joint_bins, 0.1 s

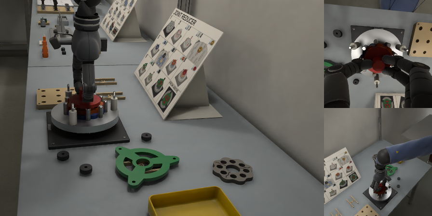R joints 3 131 3 130 -63 36 67, 486 -483 97, 0 6 -100, 30 95 5, 20, tips 0 -23 159, 15 19 160, -15 19 160. Torso joints 410. Base. Camera 141 -1259 450, 56 72 -41, 81 -58 8

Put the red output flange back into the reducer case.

127 128 128 128 128 127 129 9 128 128 128 128 128 128 128 128 128 128 128 128 128
